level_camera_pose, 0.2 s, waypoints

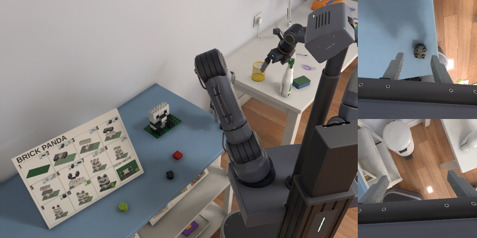R 407 974 1397, -19 92 34, 87 1 49, 110. L 163 1127 1213, 0 100 -1, 86 0 51, 50. Base. Camera 1193, -2 68 73, 100 3 0
R602743599481592534587501549110 L541782553500600499586500551050 B500500500

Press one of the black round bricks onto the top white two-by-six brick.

R602744599 L543784553500600500586500551050
